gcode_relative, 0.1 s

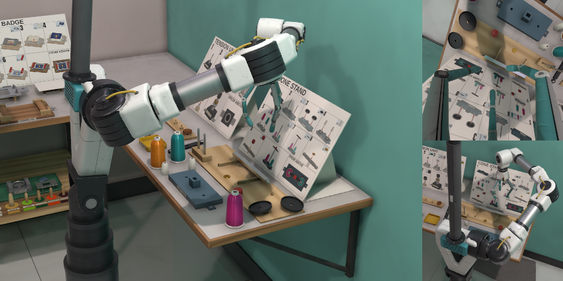R 574 -6 201, -1 0 -100, 0 100 0, 73, tips 0 -41 200, 38 22 200, -38 22 200. Base. Camera -326 -1757 1037, 35 84 -41, 92 -38 0

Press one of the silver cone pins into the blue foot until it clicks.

G91 G1 X1.2 Y1.6 Z-5.4 A0.0 B0.0 C0.0 S50.5
M100 (thumb) 0.0 4.6 0.0
M100 (index) -3.7 -2.0 0.0
M100 (middle) 3.7 -2.0 0.0
